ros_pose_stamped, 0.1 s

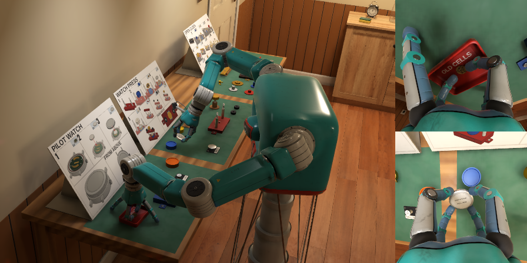R 406 -254 80, 40 2 -92, -81 -45 -36, 41, tips 0 -27 124, 28 0 124, 0 28 123, -27 0 123. L 540 199 8, 0 0 -100, -29 -96 0, 24, tips 0 19 111, 87 0 116, 0 -19 111, -87 0 116. Base. Camera 331 1489 1108, 0 -87 -50, -100 -3 5
right_pose: {position: {x: 0.4057, y: -0.2541, z: 0.0805}, orientation: {x: -0.836, y: 0.510, z: -0.168, w: 0.116}}
right_gripper: {position: 0.0411}
right_thumb: {thumb_x: 0.0000, thumb_y: -0.0270, thumb_z: 0.1237}
right_index: {index_x: 0.0276, index_y: 0.0000, index_z: 0.1237}
right_middle: {middle_x: 0.0000, middle_y: 0.0275, middle_z: 0.1230}
right_ring: {ring_x: -0.0273, ring_y: 0.0000, ring_z: 0.1230}
left_pose: {position: {x: 0.5399, y: 0.1985, z: 0.0080}, orientation: {x: -0.989, y: 0.147, z: 0.000, w: 0.002}}
left_gripper: {position: 0.0239}
left_thumb: {thumb_x: 0.0000, thumb_y: 0.0186, thumb_z: 0.1108}
left_index: {index_x: 0.0873, index_y: 0.0000, index_z: 0.1157}
left_middle: {middle_x: 0.0000, middle_y: -0.0186, middle_z: 0.1114}
left_ring: {ring_x: -0.0873, ring_y: 0.0000, ring_z: 0.1157}
base: {forward: 0.0000, left: 0.0000, turn_left: 0.000}

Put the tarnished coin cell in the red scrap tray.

right_pose: {position: {x: 0.4056, y: -0.2541, z: 0.0806}, orientation: {x: -0.836, y: 0.510, z: -0.168, w: 0.116}}
right_gripper: {position: 0.0265}
right_thumb: {thumb_x: 0.0000, thumb_y: -0.0212, thumb_z: 0.1219}
right_index: {index_x: 0.0206, index_y: 0.0000, index_z: 0.1207}
right_middle: {middle_x: 0.0000, middle_y: 0.0198, middle_z: 0.1204}
right_ring: {ring_x: -0.0215, ring_y: 0.0000, ring_z: 0.1213}
left_gripper: {position: 0.0259}
left_thumb: {thumb_x: 0.0000, thumb_y: 0.0196, thumb_z: 0.1108}
left_index: {index_x: 0.0953, index_y: 0.0000, index_z: 0.1097}
left_middle: {middle_x: 0.0000, middle_y: -0.0203, middle_z: 0.1114}
left_ring: {ring_x: -0.0953, ring_y: 0.0000, ring_z: 0.1097}
